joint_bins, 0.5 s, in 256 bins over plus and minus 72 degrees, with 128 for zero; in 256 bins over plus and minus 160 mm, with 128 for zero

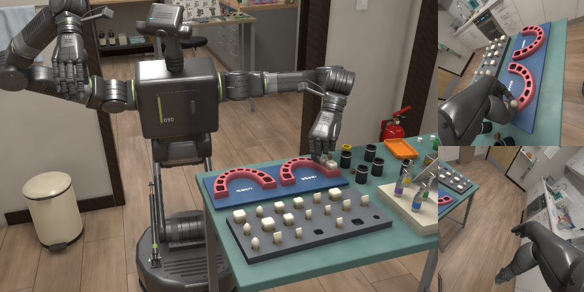R joints 153 58 -81 109 -75 107 -126, 379 -255 287, 0 0 -100, 100 0 0, 96, tips 15 -12 123, 21 106 124, 4 106 125, -13 107 122, -28 104 102. L joints 116 81 -87 103 107 -75 -17, 469 376 50, -6 3 -100, -76 65 7, 6, tips 15 -32 124, 16 -59 125, 6 -45 62, -10 -42 56, -22 -42 51. Torso joints 157. Base. Camera 1396 -35 617, -87 12 -47, 15 99 -4

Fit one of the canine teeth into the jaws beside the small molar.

128 128 128 128 128 128 128 255 128 128 128 128 128 128 128 128 128 128 128 128 128 128 128 128 128 128 128 128 128 129 21 127 137 130 126 118 131 128 128 128 128 128 128 128 128 128 128 128 128 128
